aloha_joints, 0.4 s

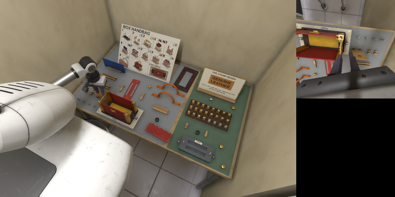R joints -101 93 85 124 85 93 138, 548 253 153, 0 0 -100, -33 94 0, 22. Torso joints 673. Base. Camera 142 -304 1007, 47 27 -84, 44 -89 -4
[-1.769, 1.619, 1.476, 2.159, 1.475, 1.627, 2.412, 0.20, 0.673, 0.000, 0.000, 0.000]

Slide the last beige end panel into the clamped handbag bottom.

[-1.747, 1.632, 1.501, 2.026, 1.480, 1.608, 1.799, 0.20, 0.673, 0.000, 0.000, 0.000]
